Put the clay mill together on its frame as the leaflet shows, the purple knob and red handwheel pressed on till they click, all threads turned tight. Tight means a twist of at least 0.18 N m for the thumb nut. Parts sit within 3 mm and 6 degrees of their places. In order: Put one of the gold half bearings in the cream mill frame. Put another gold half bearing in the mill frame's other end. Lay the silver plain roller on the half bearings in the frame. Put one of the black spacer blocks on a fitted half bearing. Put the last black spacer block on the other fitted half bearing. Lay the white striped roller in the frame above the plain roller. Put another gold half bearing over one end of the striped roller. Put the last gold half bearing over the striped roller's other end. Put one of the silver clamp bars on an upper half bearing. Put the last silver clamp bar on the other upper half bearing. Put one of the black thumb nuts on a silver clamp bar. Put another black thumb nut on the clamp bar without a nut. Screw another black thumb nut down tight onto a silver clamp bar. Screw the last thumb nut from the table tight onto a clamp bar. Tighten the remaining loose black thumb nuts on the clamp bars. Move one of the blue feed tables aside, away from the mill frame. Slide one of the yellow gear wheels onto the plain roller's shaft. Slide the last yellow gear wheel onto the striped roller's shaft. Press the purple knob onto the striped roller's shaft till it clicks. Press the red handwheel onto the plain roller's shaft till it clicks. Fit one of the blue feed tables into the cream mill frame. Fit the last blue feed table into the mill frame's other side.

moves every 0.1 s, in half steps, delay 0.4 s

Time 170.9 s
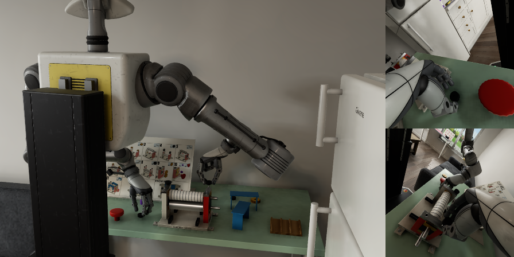C512 R517632622496600501402496518016t516534634i526567635m506566635r489547560e560583535 L447665624502600498424503565040t514477634i526421635m507421635r489456572e345603627

Rt500517495
R496498500t500517495 L497498501
R495498502t500517495 L496498500
Rt500517494 L496500500
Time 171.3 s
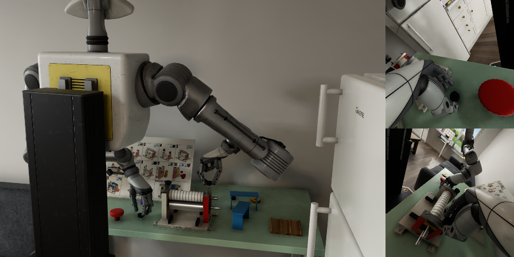C512 R517632622496600501402496518016t516534633i526567635m506566635r489547560e560583535 L447665624502600498424503565040t514477634i526421635m507421635r489456572e345603627

Rt500517494
Rt500517494m501492497
Rt499517495
Rt499517495
